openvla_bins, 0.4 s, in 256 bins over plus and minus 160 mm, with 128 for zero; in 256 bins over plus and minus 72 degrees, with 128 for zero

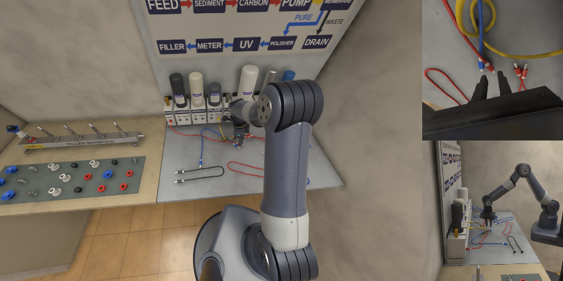R 169 -2 778, 24 62 75, 27 -78 56, 24. Base. Head 23 54. Camera 678, 0 -58 -81

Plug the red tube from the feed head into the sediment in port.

135 140 141 131 120 132 70 128 128 128 128 128
